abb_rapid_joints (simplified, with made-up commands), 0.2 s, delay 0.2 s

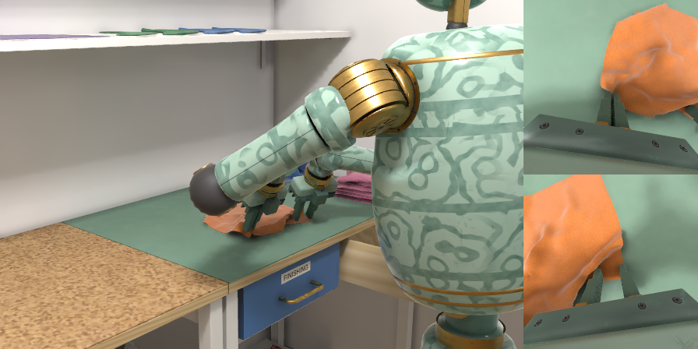R joints 48 12 -59 93 49 -115 106, 537 -62 820, 49 -11 -87, -21 -98 1, 30. L joints 59 32 -73 106 60 -100 103, 524 124 833, 49 2 -87, 4 -100 1, 2. Torso joints 308. Base. Camera -598 1001 1312, 75 -61 -24, -63 -78 0
T_ROB_R: MoveAbsJ [47.6,11.5,-59.1,93.1,49.3,-114.9,106.4], v10, fine, tool0;
T_ROB_R: g_MoveTo 29.7;
T_ROB_L: MoveAbsJ [58.6,31.5,-73.3,106.2,59.6,-100.4,102.9], v10, fine, tool0;
T_ROB_L: g_MoveTo 2.4;
Set_torso [307.5];
Set_base [0.0,0.0,0.0];

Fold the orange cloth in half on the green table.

T_ROB_R: MoveAbsJ [47.4,11.6,-59.5,92.6,48.6,-113.9,106.2], v20, fine, tool0;
T_ROB_L: g_MoveTo 3.7;
Set_base [0.1,-0.1,0.0];
